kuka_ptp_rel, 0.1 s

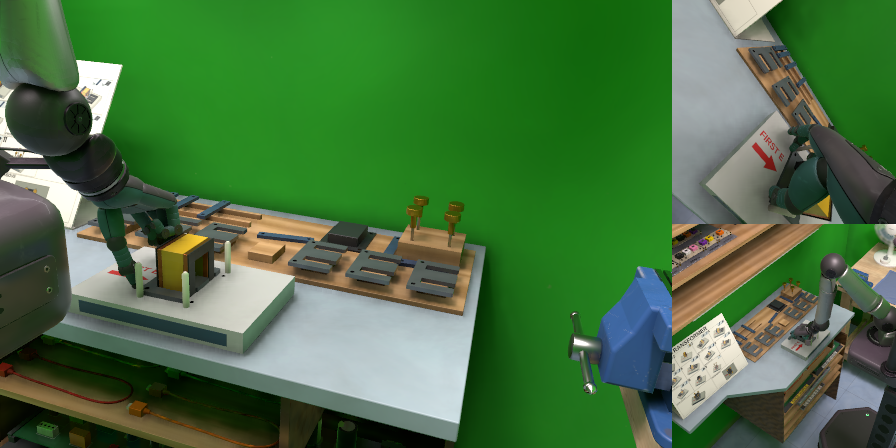R joints -29 47 -9 129 26 -30 -16, 435 86 46, 1 -24 -97, 98 18 -3, 77, tips 13 17 124, 23 120 117, 4 96 126, -10 41 66, -21 39 60. Torso joints 826. Base. Camera -103 -341 361, 89 29 -34, 33 -94 6

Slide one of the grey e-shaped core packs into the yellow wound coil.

PTP_REL {A1 -0.44, A2 0.07, A3 -0.22, A4 -0.12, A5 0.89, A6 0.26, A7 -0.04}
GRIP(77.0)
